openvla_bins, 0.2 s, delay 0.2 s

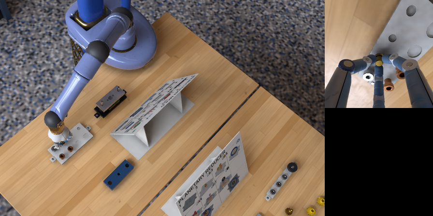R -468 153 1765, -10 43 90, 74 64 -22, 13, tips 0 -14 147, 14 8 147, -12 7 148. Base. Camera 1734, 11 -43 -90

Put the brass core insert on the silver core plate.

129 127 125 128 128 128 0 128 129 127 127 127 127 129 127 127 128 128 128
